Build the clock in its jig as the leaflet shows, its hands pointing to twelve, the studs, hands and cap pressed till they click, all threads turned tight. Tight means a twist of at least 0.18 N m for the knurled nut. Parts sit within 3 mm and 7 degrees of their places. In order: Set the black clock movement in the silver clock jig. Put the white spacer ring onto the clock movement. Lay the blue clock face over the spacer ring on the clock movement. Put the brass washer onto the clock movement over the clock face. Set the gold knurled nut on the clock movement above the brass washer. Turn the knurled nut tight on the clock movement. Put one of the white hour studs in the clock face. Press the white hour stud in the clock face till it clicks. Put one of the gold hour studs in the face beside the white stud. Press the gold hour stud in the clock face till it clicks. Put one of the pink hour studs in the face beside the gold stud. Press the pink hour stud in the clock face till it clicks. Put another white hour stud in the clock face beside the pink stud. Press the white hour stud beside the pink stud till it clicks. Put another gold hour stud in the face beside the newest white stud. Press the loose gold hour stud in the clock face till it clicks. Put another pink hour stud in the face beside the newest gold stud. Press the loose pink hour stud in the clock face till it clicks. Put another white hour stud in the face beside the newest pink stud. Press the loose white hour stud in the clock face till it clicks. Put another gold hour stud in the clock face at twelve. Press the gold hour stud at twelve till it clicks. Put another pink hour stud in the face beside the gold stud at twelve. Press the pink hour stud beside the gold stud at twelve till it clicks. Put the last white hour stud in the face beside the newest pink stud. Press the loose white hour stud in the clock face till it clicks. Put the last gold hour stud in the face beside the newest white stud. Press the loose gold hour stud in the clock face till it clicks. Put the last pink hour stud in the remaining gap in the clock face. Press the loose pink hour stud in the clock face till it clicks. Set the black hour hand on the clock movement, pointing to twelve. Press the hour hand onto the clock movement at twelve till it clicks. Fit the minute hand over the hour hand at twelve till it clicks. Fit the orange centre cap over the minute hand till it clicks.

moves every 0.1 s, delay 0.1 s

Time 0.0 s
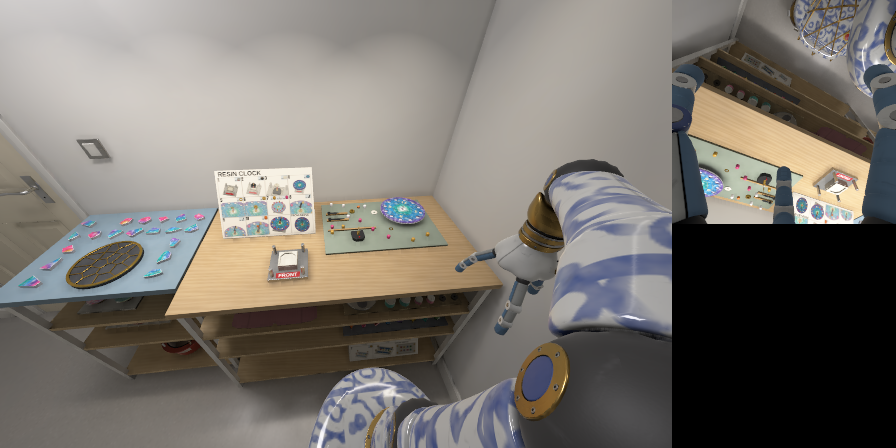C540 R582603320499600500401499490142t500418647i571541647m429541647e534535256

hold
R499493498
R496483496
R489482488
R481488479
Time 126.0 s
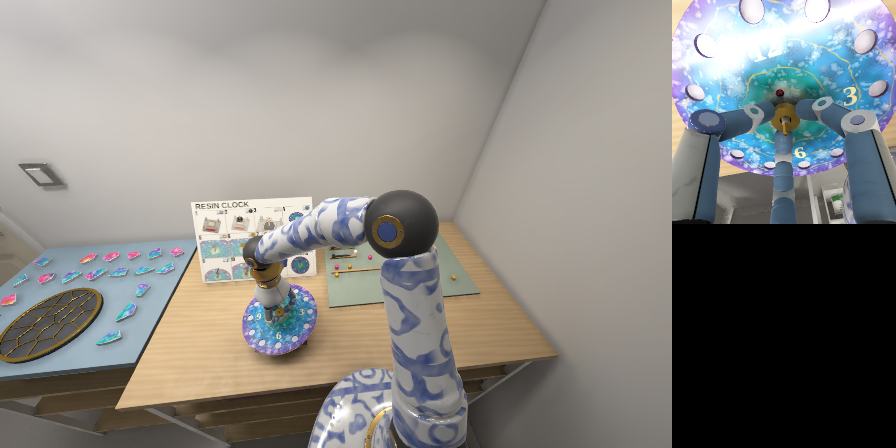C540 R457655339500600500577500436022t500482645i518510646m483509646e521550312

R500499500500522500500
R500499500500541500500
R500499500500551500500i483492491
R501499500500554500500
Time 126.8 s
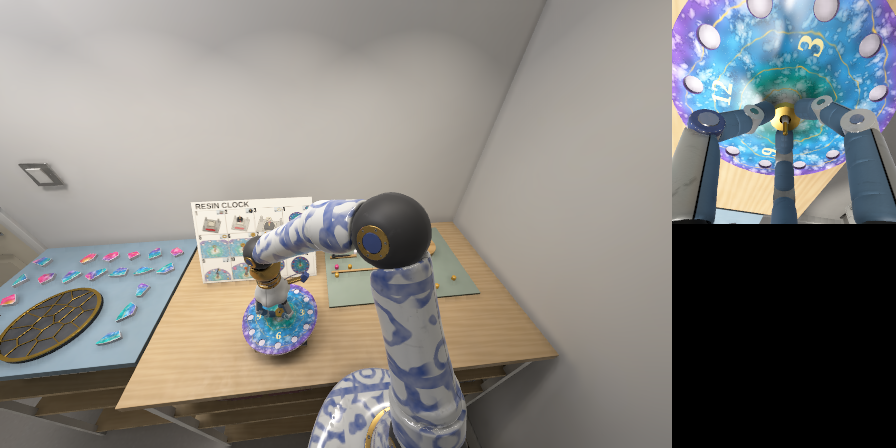C540 R457655339500600500479500402021t500482645i518509646m485509645e515547305

R500499500500553500500
R500499500500553500500
R500500499500553500500
R500500499500552500500
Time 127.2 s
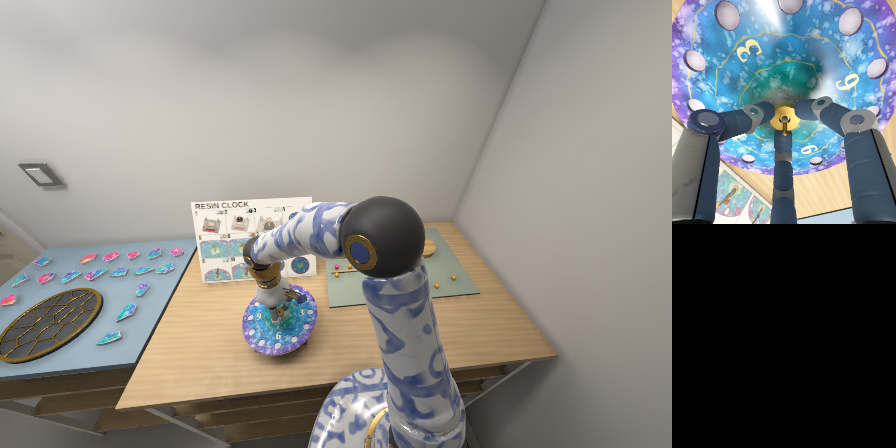C540 R457655339500600500415500447021t500482645i518509646m484508646e512546301

R500499500500553500500
R500499500500553500500
R500500500500554500500
R500500499500554500500
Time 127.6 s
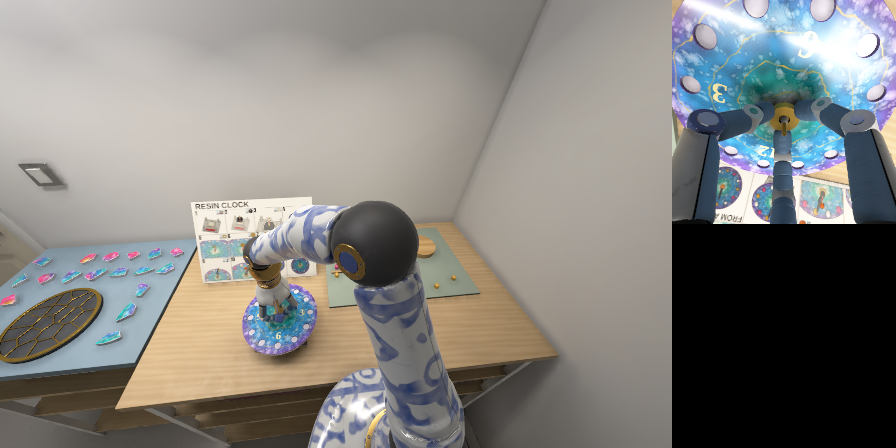C540 R457655339500600500402500521021t500482645i517509645m483508646e509545298

R499499499500553500500
R499500500500553500500i484493492m516492491
R500500500501553500500
R500500500501553500500
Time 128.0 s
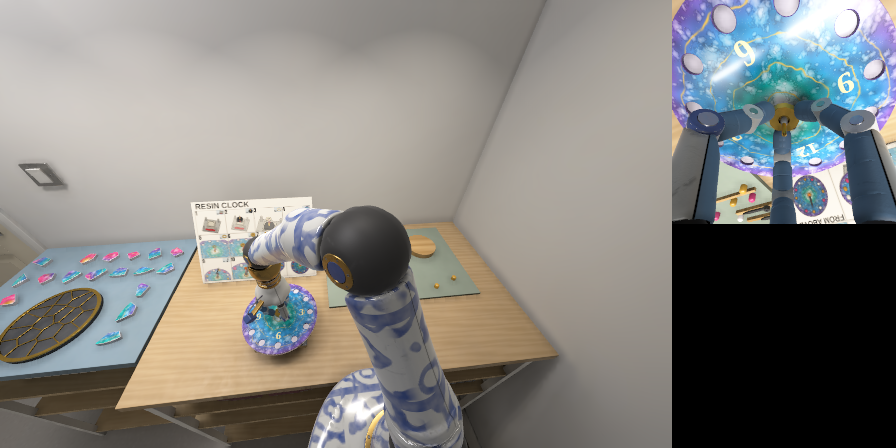C540 R457655339500600500447501585021t500482645i516510645m483508646e506545296

R499500500500553500500
R499500500500552501500
R500500500501553501500
R500500500501553500500i486492492m517492491
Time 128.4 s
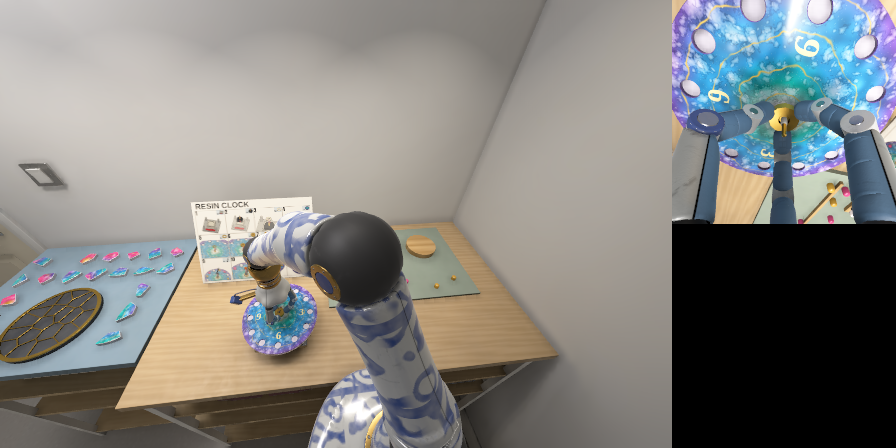C540 R457655339500600500522500598021t500482645i516510645m483508646e504545293

R500500501500553500500
R500499501500553500500
R500499501500553500500
R500500501501553500500
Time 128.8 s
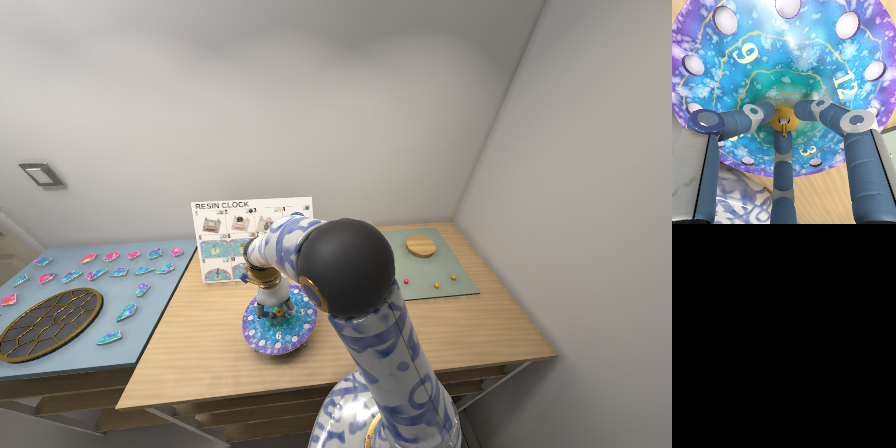C540 R457655339500600500584500554021t500482645i517509645m483508646e501545290

R500500501501553500500
R500500501501554500500
R500500501500553500500
R501499501500550500500t500508497i488495495m512493494
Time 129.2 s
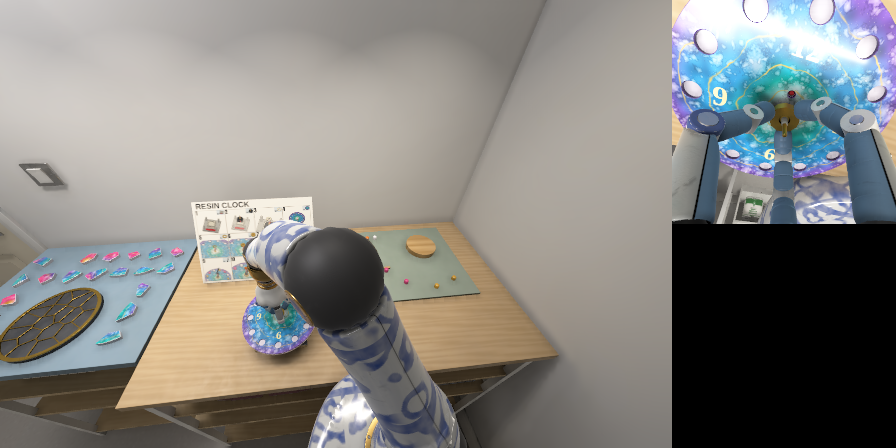C540 R457655339500600500598500478021t500482645i517509645m483509646e498546287

R501499501501531500500t500503499i496498498m504498498
R501500501501512500500t500499500i501500500m499500500
Rt500498500i501500500m499500500
Rt500498500i501501500m499500500
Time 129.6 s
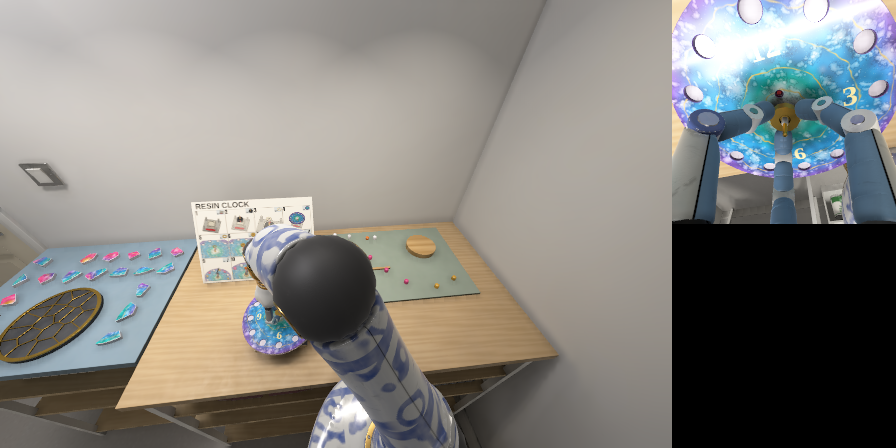C540 R457655339500600500577500436024t500481645i518510646m482510646e496546285

Rt500498500i501501500m499500500
hold
hold
Rm500500499
Rm501500499
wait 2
R500499500500478500500
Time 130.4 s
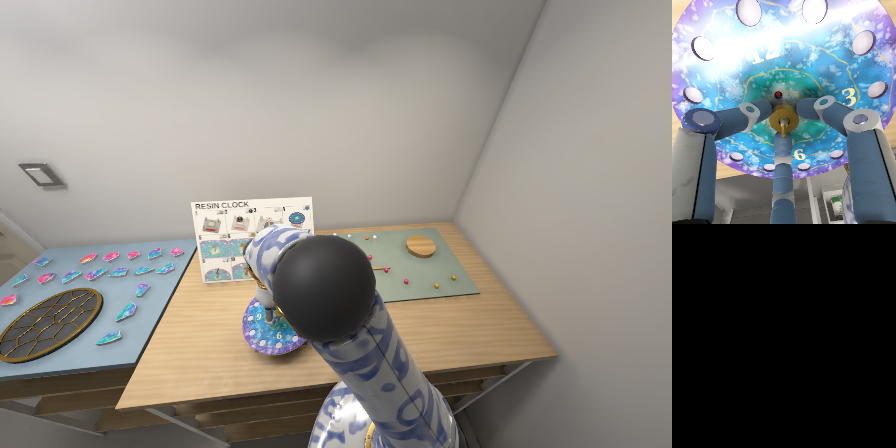C540 R457655339500600500577500436028t500478645i520511646m480510646e496546285

R500499500499456500500
R500500500499447500500
R500500500500447500500t500499500i501501500m499501500
R500499499500448500500t500498501m498502501
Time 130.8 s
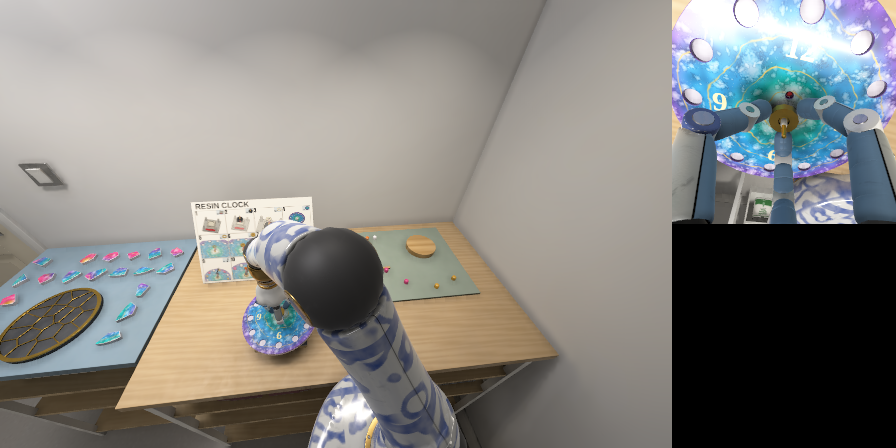C540 R457655339500600500600500491028t500478645i520511646m481510646e498546287

R500499500500447500500
R500500500500446500500
R500500500500447500500t500499500i501501500
R500500500500447500500t500499500
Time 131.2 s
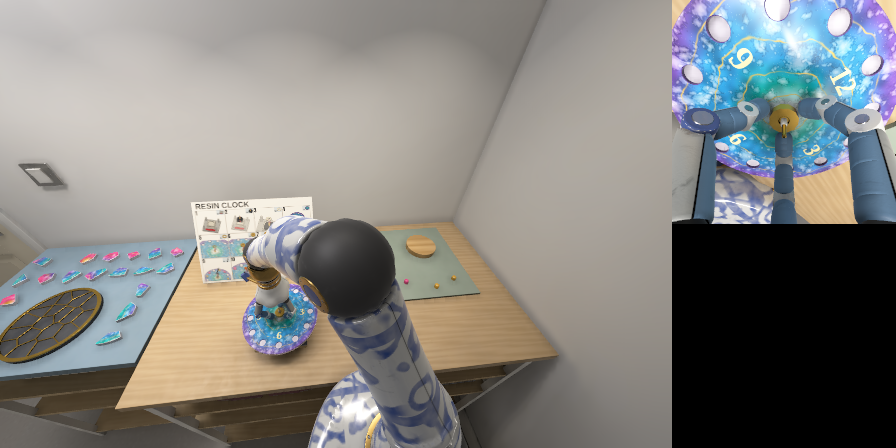C540 R457655339500600500577500564031t500477646i520512646m479512646e502545290

R500500500499447500500
R500500500499446499500
R500500500500447500500
R500499500500447500500
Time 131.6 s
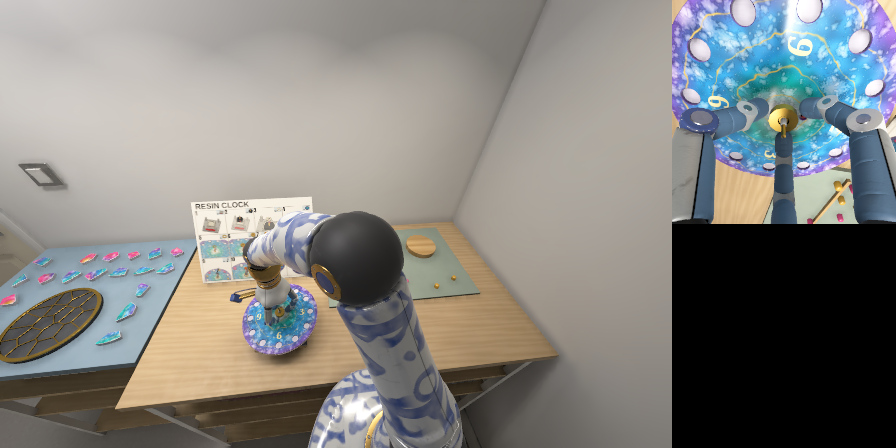C540 R457655339500600500509500600033t500476646i521512646m479512647e504545293

R501499500500447500500
R500500500500447500500
R500500500500447500500
R500500500500447500500
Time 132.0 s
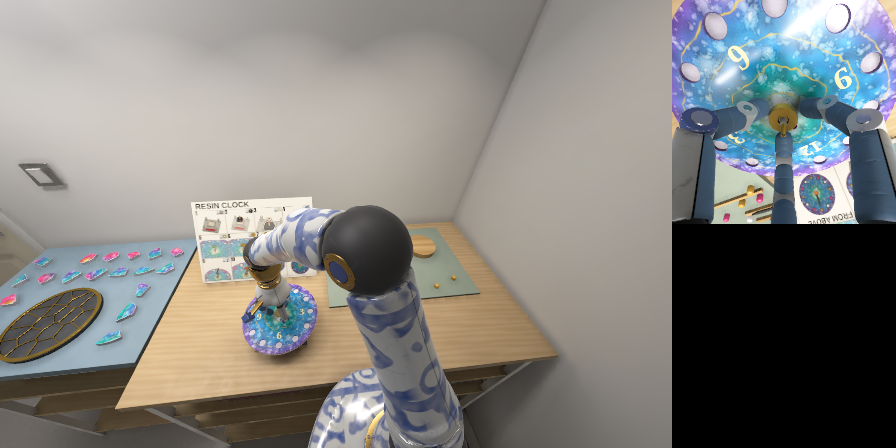C540 R457655339500600500436500577033t500476646i521512646m479512647e507545296

R500500500499447499500e503501505
R500500500500447499500
R500499500500447500500
R500499500500446500500
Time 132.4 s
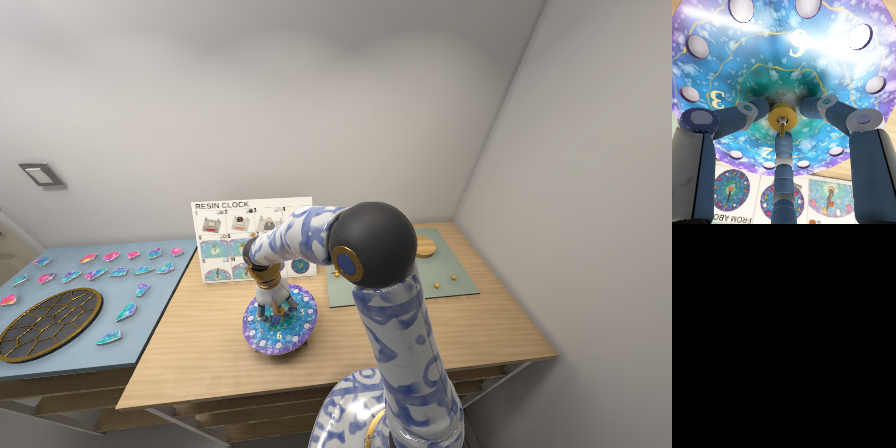C540 R457655339500600500400500510033t500476646i521512646m479512647e509545298

R500500500500446500500
R500500500500447500500
R500499500500447500500
R500499500500448500500
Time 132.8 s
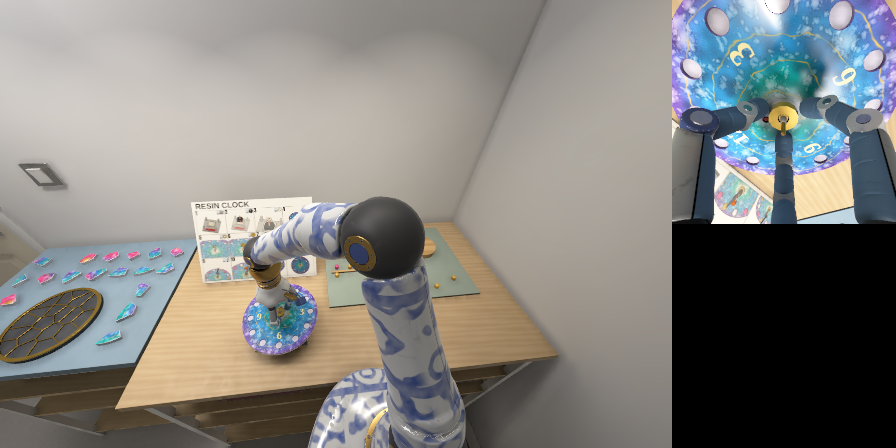C540 R457655339500600500423500436033t500476646i521512646m479512647e512546301

R500500500500447500500
R500500500500447500500
R500500500500447500500
R500500500500447500500
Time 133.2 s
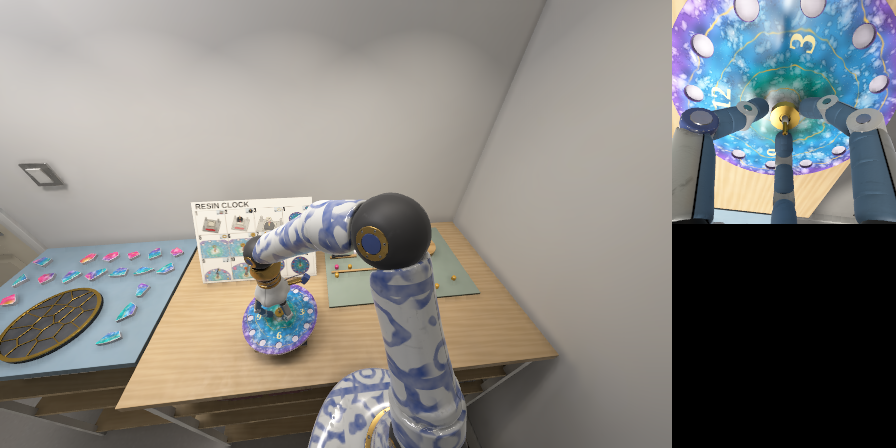C540 R457655339500600500491500400033t500476646i521512646m479512647e516547305

R500500500500447500500
R500499500500447500500
R500499500500450500500
R501499500500468500500
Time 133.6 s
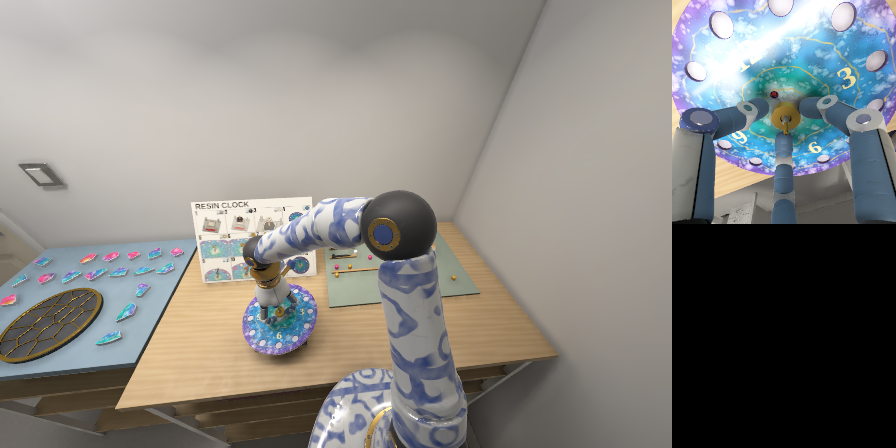C540 R457655339500600500564500423033t500476646i521512646m479512647e519549310

hold
hold
R500500500500500501500t500502500i499499500m502499500
Rt500504500i497498500m504498500
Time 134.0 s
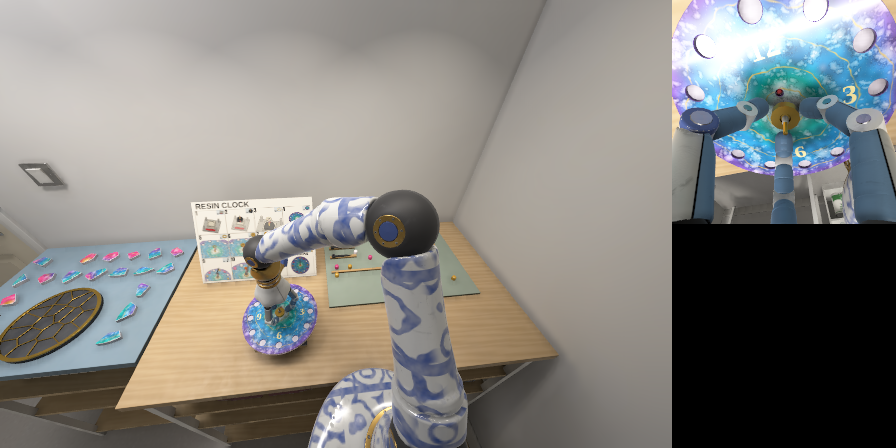C540 R457654339500600500577500436033t500476646i521512646m479512647e521550312

R500500500
Rt500504500i497498500m504498500
Rt500504501i497498501m503498500
Rt500501500i498499500m503498499
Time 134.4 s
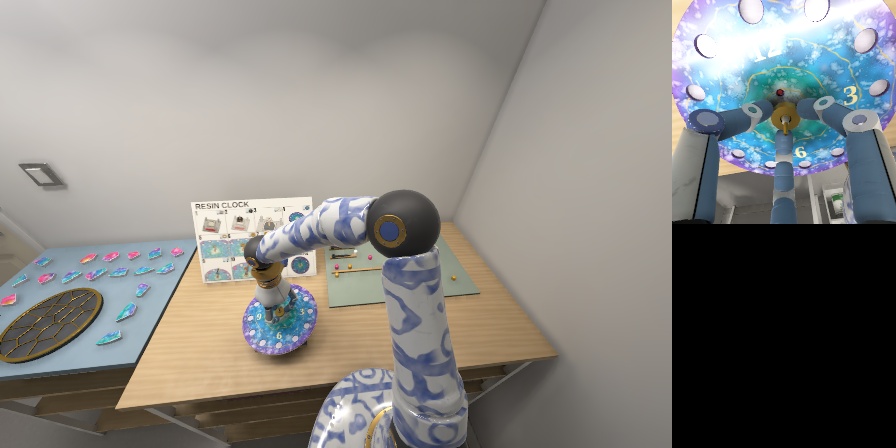C540 R457655339500600500577500436025t500480646i519511646m482510647e521550312

Rt500504497i492496496m508495495
Rt500509495i486492492m515492492
R500500500500504500500t500512494i484490490m517490490
R500500500500522500500t500511495i485491491m516491491
R500500500500541499500
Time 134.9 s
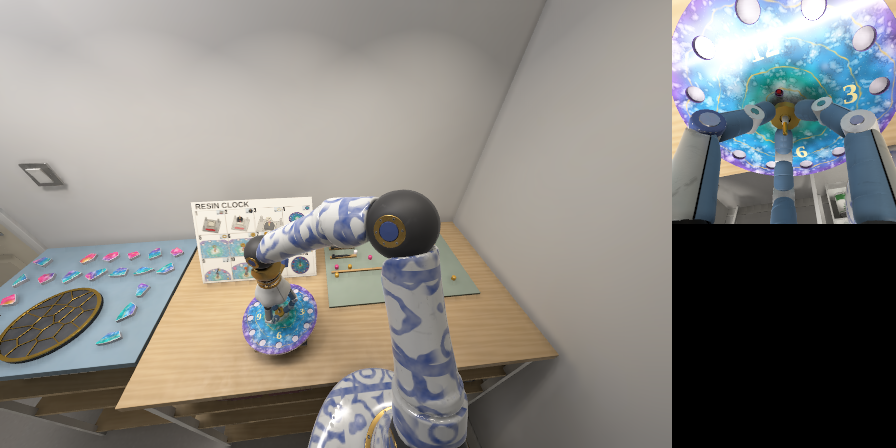C540 R457655339500600500573500431021t500482645i517509646m484509646e521550312

R500500500500551499500
R500500500500553500500i484493492m515492492
R501500500500553500500
R501500500500554500500
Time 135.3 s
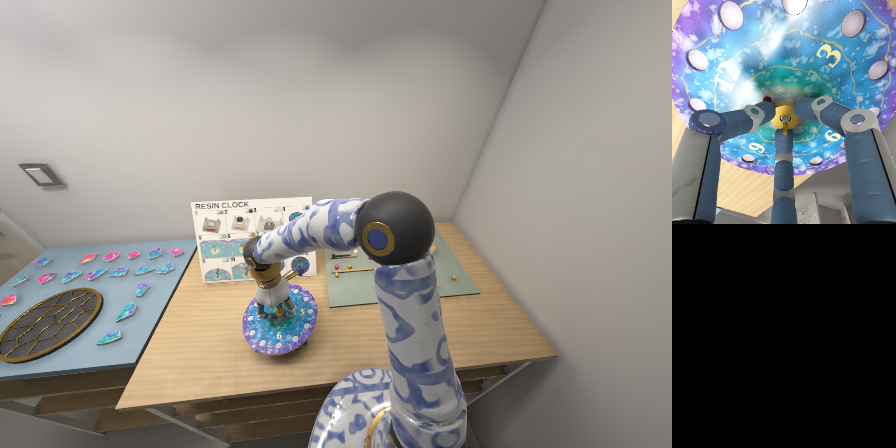C540 R457655339500600500508500400021t500482645i518509645m485509645e518548307

R500500500500553500500
R500500500500553500500
R500500499500553500500
R500500499500553500500
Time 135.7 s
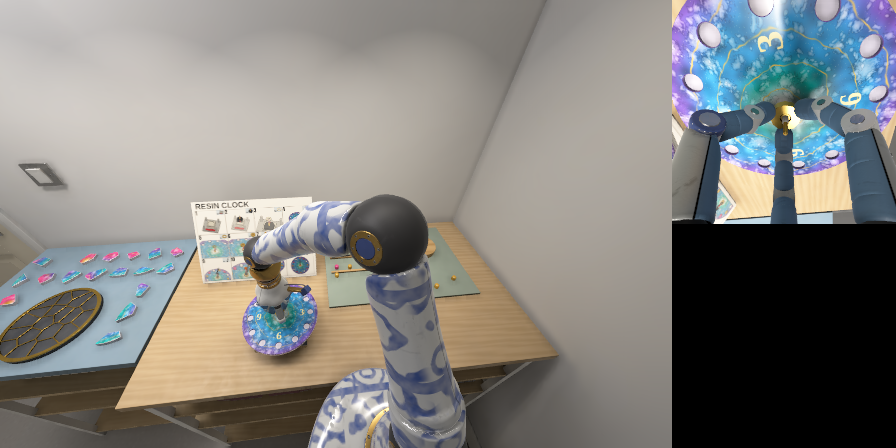C540 R457655339500600500435500424021t500482645i518509645m485509645e514546303

R500500500499554500500
R500500500499554500500
R500500499500554500500
R500500499500553500500
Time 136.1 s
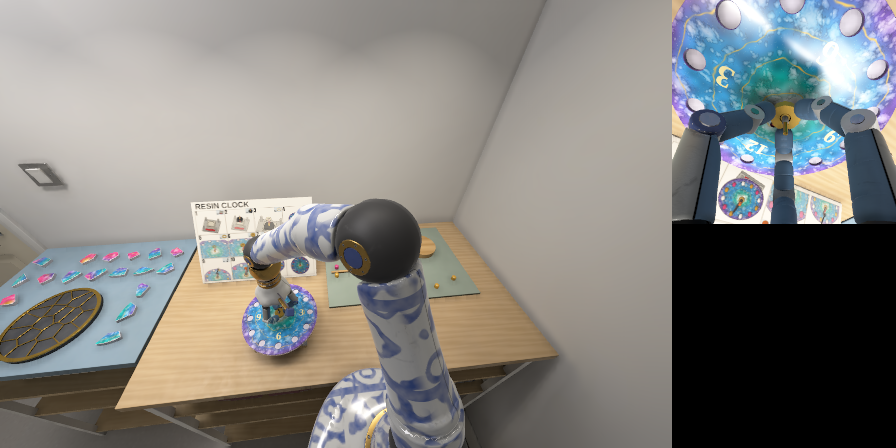C540 R457655339500600500400500493021t500482645i518509645m485509645e511546300

R500500500500553500500
R500500500500552500500
R499500500500554500500
R499501500500553500500
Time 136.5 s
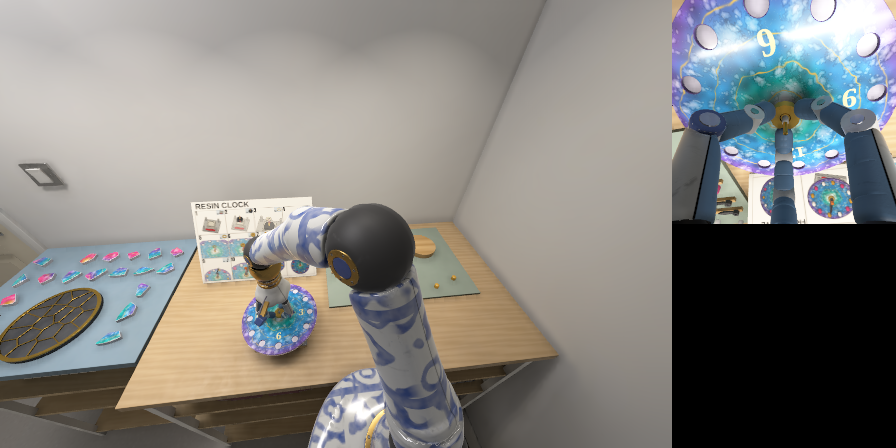C540 R457655339500600500424500565021t500482645i518509645m485509645e508545297

R499501500501552500500
R499500500501553500500
R499500501500553500500i483494492m514492493
R499500501500554501500
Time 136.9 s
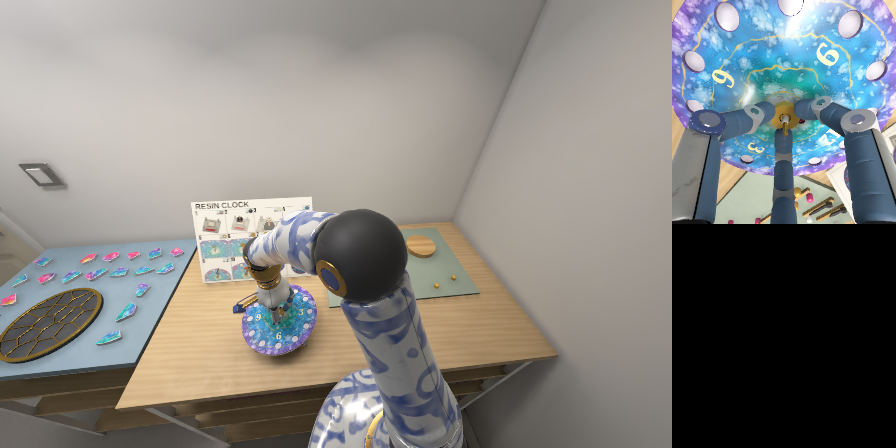C540 R457655339500600500492500600021t500482645i518509645m485508645e505545294

R499501501501553500500
R500501501501553500500
R500501501501554500500
R500500501500554500500
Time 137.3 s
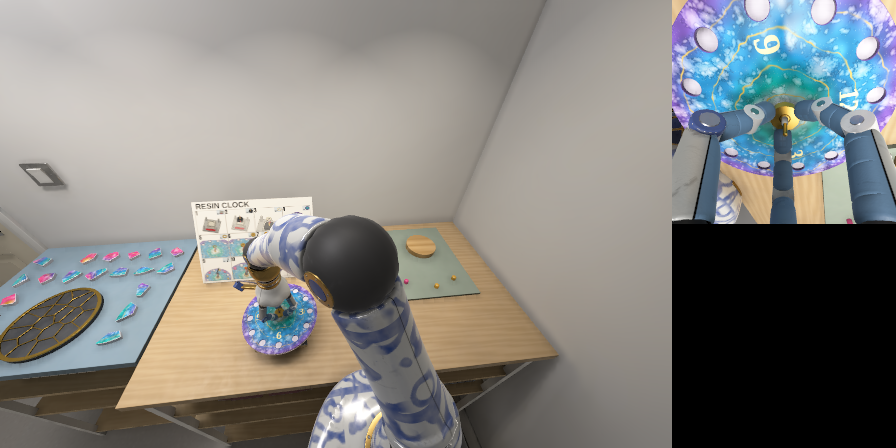C540 R457655339500600500565500576021t500482645i517510645m484508646e503545291

R500500502500553500500
R501501502501553500500m516493492
R501501501501553500500
R501500501501554500500
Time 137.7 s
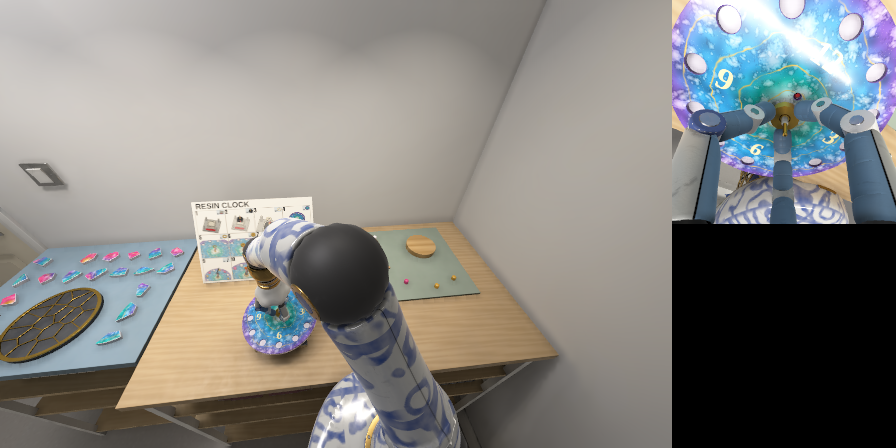C540 R457655339500600500600500508021t500482645i517510645m484508646e500545289

R501500501500553500500
R501501501500549500500t500508496i489494494m512495494
R501501501500532500500t500503499i496498498m504498498
Rt500499500i501500500m499500500
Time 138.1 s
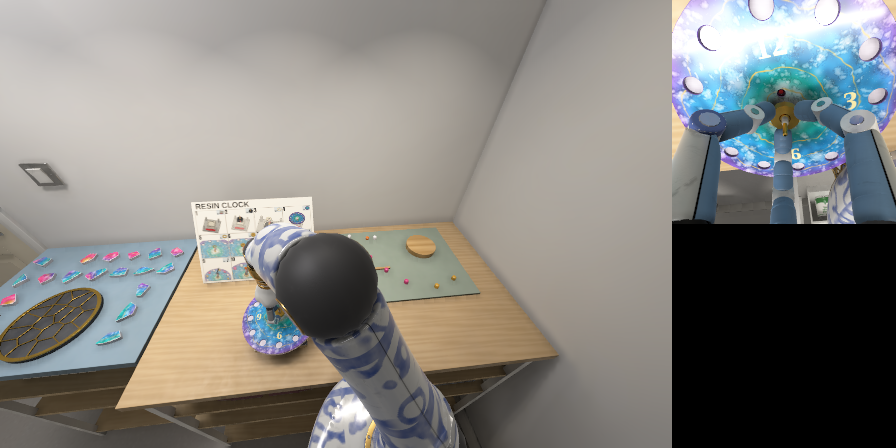C540 R457655339500600500579500439021t500482645i517510645m484508646e497546286

Rt500498500i501501500m499500500
Rt500498500i501501500m499500500
Rt500498500i502501500m499501500
Rt500498500i502501500m498501500
Ri501500500
hold
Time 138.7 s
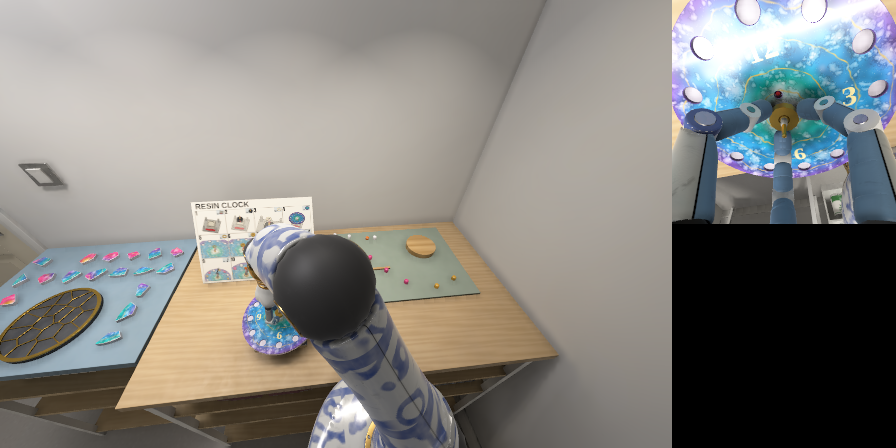C540 R457655339500600500577500436028t500478646i520511646m480510646e496546285

Rt500499500i500501500m499501500
Rt500498501i501501501m499502500
hold
Rt500498501
R500500500500497500500
R500500500500479500500i501500500
R500499500500459500500
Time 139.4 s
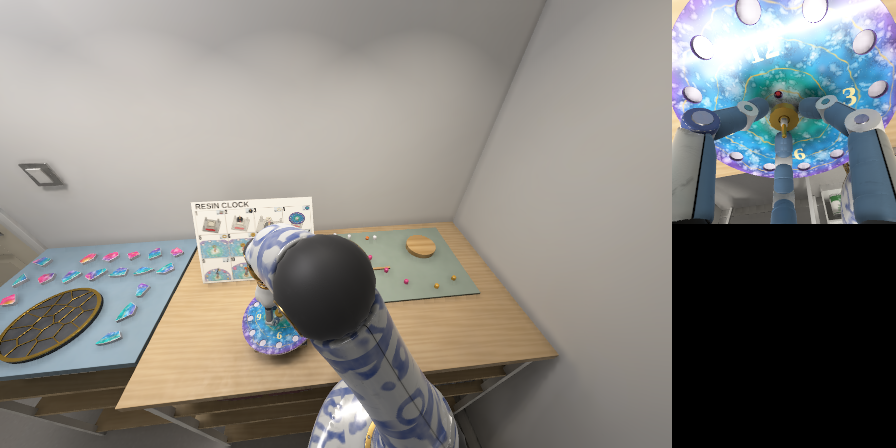C540 R457655339500600500578500438032t500476647i521512647m479512646e496546285

R500499500500449500500
R500500500500447500500
R500500500500447500500
R500499500500446500500
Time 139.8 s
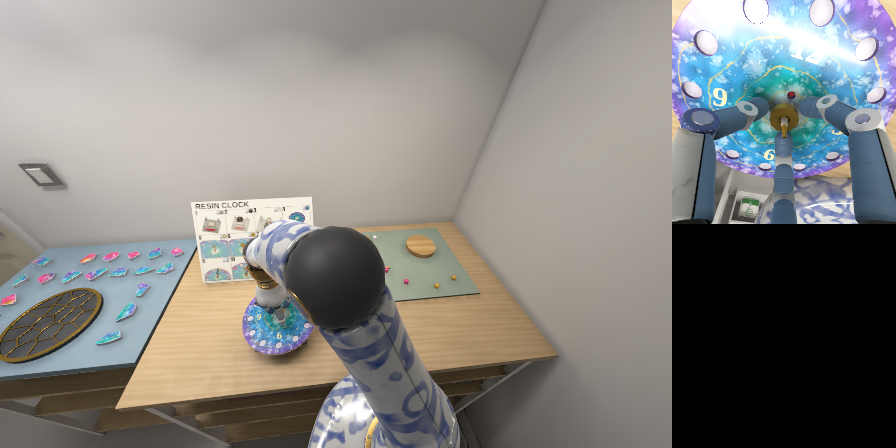C540 R457655339500600500600500500033t500475647i522512647m479512646e499546288

R500499500500447500500
R501500500500447500500
R501500500499447500500
R500500500499446499500
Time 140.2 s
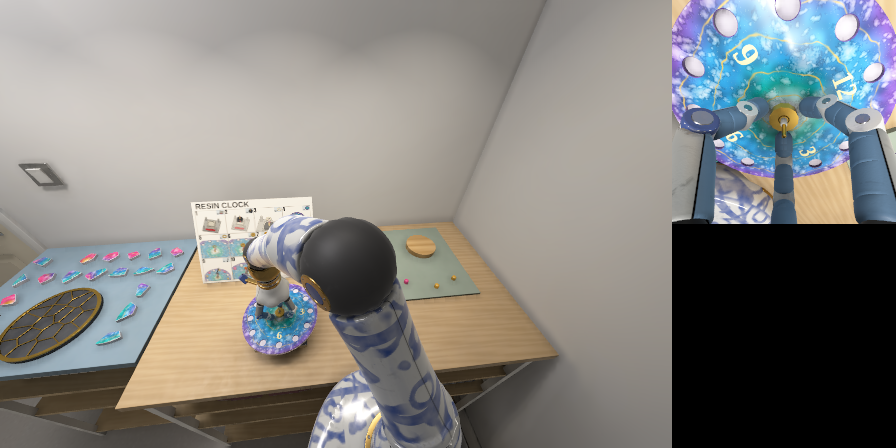C540 R457655339500600500563500578033t500475647i522512647m479512647e503545292

R500500500500447500500
R500500500500447500500
R500499500500447500500
R499500500500446500500
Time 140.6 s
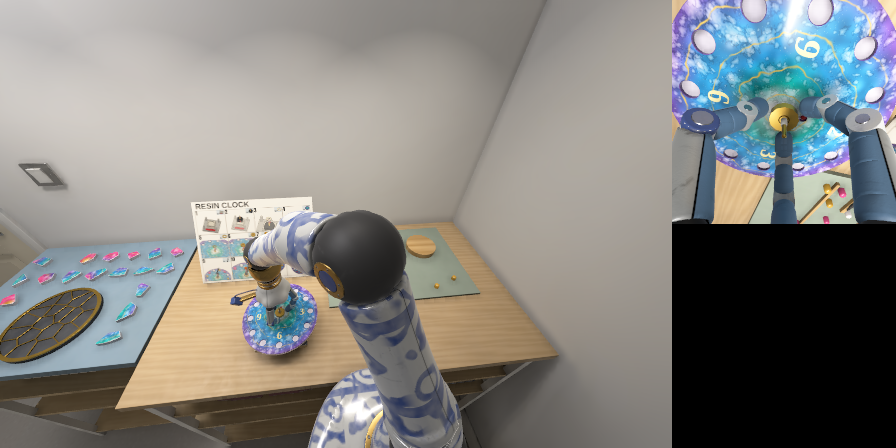C540 R457655339500600500500500600033t500475647i522512647m479512646e505545294

R500500500500448500500e503500504
R500500500499448500500
R500499500500447500500
R500500500500447500500
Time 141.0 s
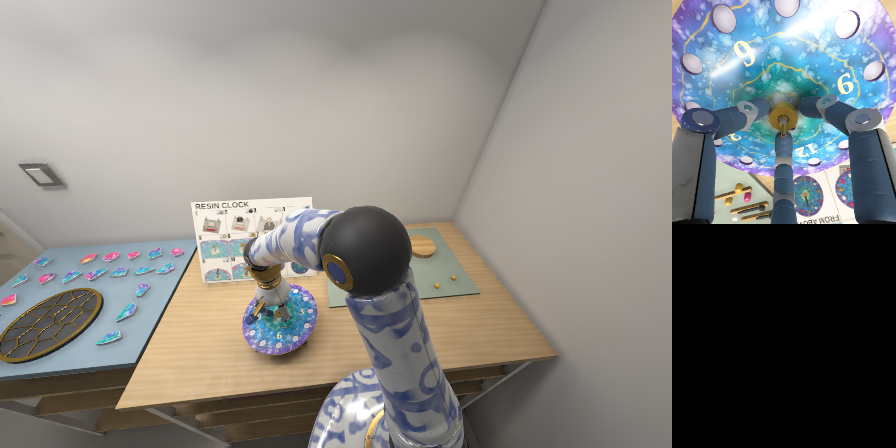C540 R457655339500600500429500570033t500475647i522512647m479512647e507545296

R500500500500447499500
R500500500500447499500
R500499500500447500500
R501499500500448500500
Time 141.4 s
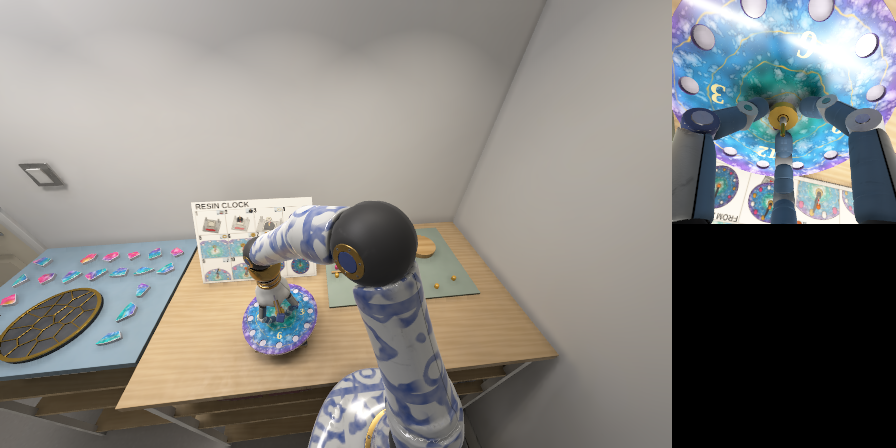C540 R457655339500600500400500499033t500475647i522512647m479512647e510546299

R500500500500447500500
R500500500500446500500
R500499500500447500500
R500499500500447500500
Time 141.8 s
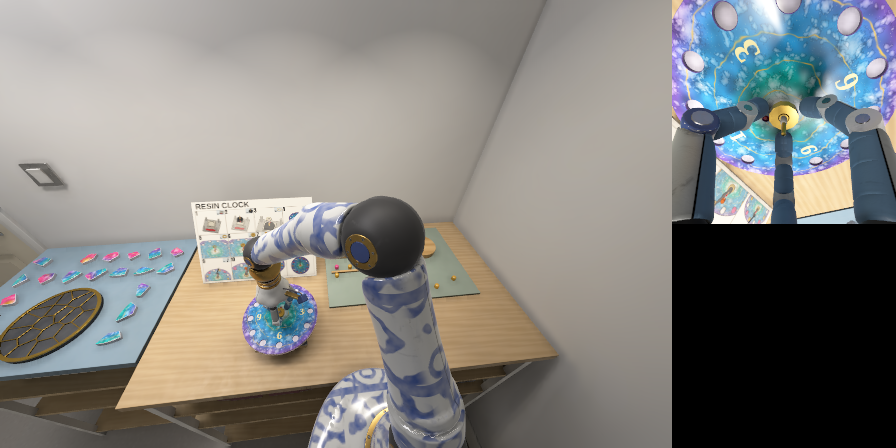C540 R457655339500600500429500429033t500475647i522512647m479512646e513546303

R500500500500447500500
R500500500500447500500
R500500500500447500500
R500500500500447500500
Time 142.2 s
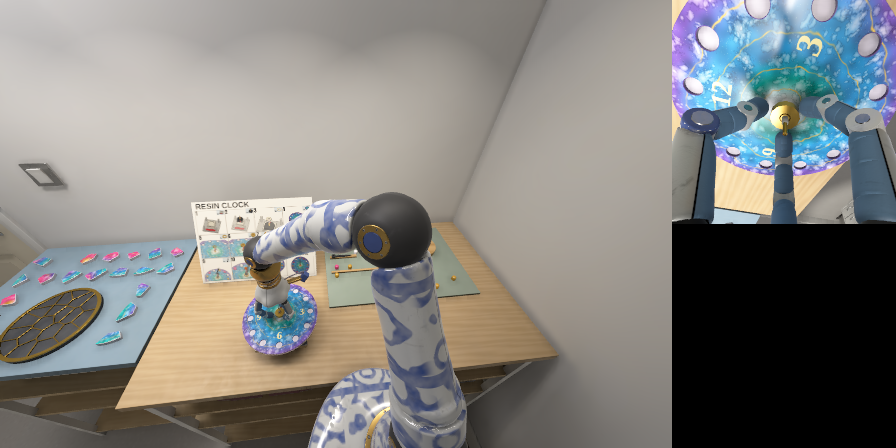C540 R457655339500600500500500400033t500475647i522512647m479512647e517548307

R500500500500447500500
R500499500500451500500
R500499500500469500500
R500500500500488500500
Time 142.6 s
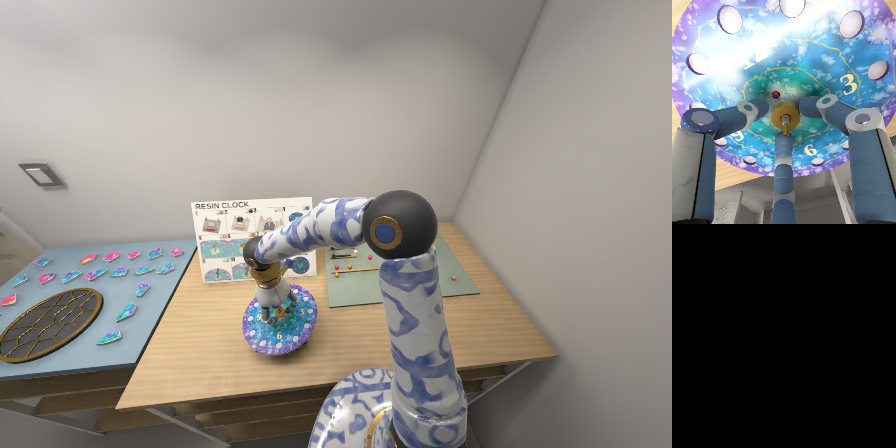C540 R457655339500600500570500428033t500475647i522512647m479512647e521550312

hold
Rt500503500i498499500m502499500
Rt500505500i496498500m504498500
Rt500505500i496498500m504498500
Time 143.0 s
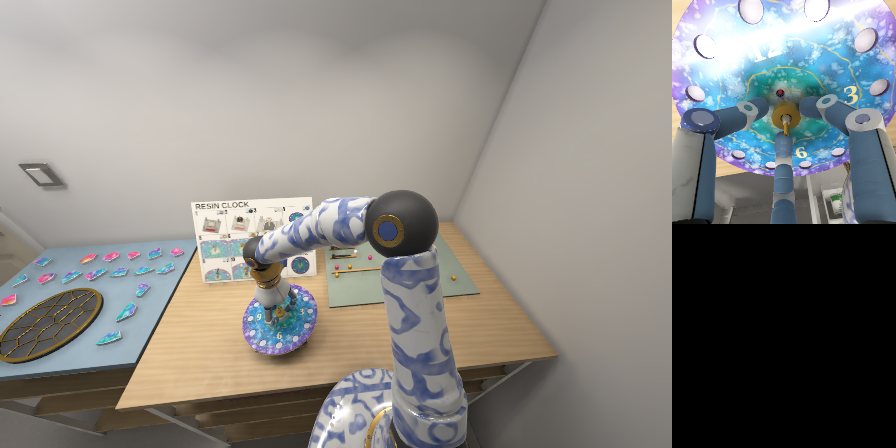C540 R457655339500600500577500436032t500476647i521512647m479512646e521550312

Rt500505500i496498500m504498500
Rt500502499i497498499m503498499
Rt500509496i487493494m512493494
Rt500515492i480489488m520489488
Rt500516492i478488487m521489487
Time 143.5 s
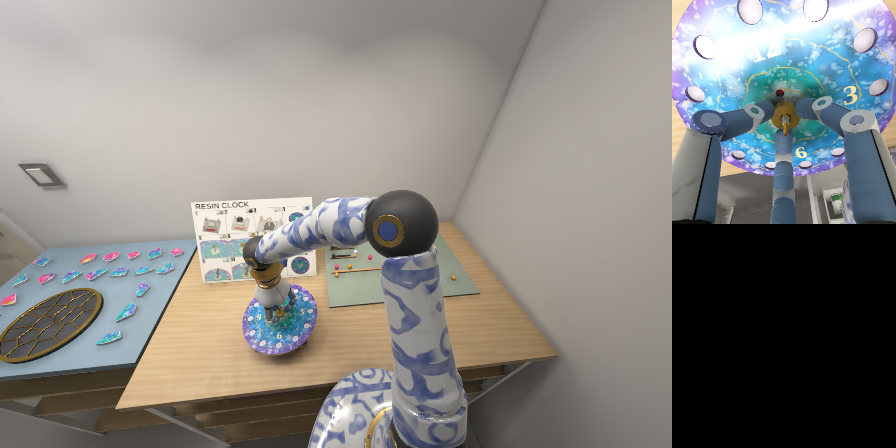C540 R457655339500600500577500436022t500482646i518510647m483509646e521550312

R500500500500504501500t500515492i478487486m521489487
R500502500500521500500t500510495i482490490m516492491
R500503501500540500500t500509495i482490490m517492490
R500504500500549500500t500510494i481489489m518492489
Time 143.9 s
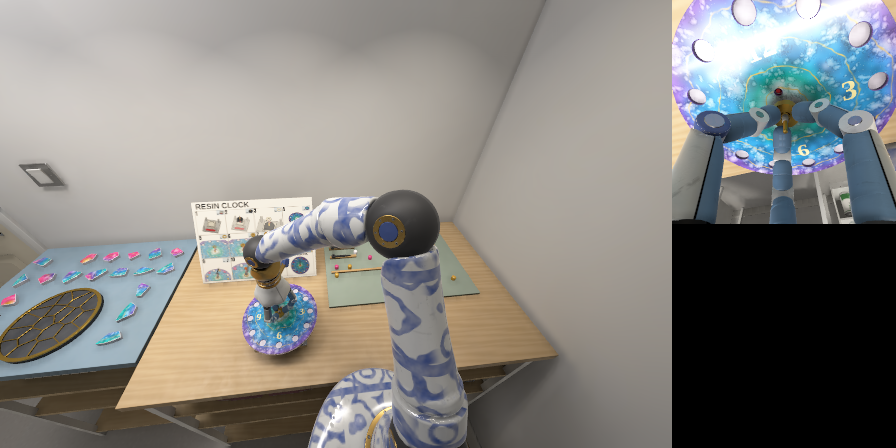C540 R457654339500600500569500427014t500488643i515509645m486506644e520550311

R500504500500551500500t500511494i480489488m519491488
R500504500499552500500t500512493i479488487m520491487
R500504500499552500500t500513493i478488486m521490487
R500504500500551500500t500514492m521490486
